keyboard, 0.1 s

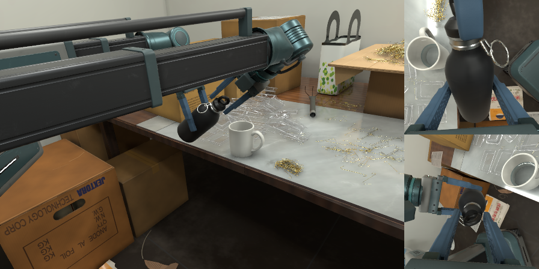R 31 233 679, -60 65 47, 60 75 -26, 44. L -29 306 729, 23 96 -19, -63 -1 -78, 68. Camera 441, -4 43 90, 100 9 0

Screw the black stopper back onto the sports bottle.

R> z12 L> x11
